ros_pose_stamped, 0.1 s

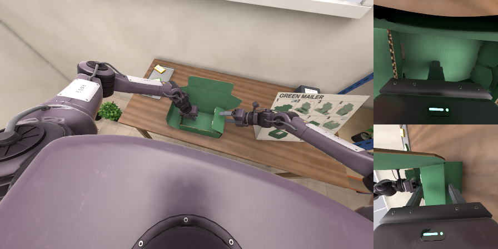R 488 -96 929, 15 78 -61, 2 -62 -79, 66. L 477 74 838, 7 -39 -92, 3 -92 40, 0. Base. Camera 109 15 1558, 40 12 -91, 28 -96 0
right_pose: {position: {x: 0.4880, y: -0.0963, z: 0.9286}, orientation: {x: -0.896, y: 0.023, z: -0.071, w: 0.437}}
right_gripper: {position: 0.0662}
left_pose: {position: {x: 0.4766, y: 0.0740, z: 0.8385}, orientation: {x: 0.979, y: 0.021, z: 0.030, w: 0.202}}
left_gripper: {position: 0.0000}
base: {forward: 0.0000, left: 0.0000, turn_left: 0.000}

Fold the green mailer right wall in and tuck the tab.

right_pose: {position: {x: 0.4881, y: -0.0956, z: 0.9272}, orientation: {x: -0.896, y: 0.024, z: -0.071, w: 0.438}}
right_gripper: {position: 0.0622}
left_pose: {position: {x: 0.4759, y: 0.0734, z: 0.8296}, orientation: {x: 0.975, y: 0.017, z: 0.021, w: 0.220}}
left_gripper: {position: 0.0004}
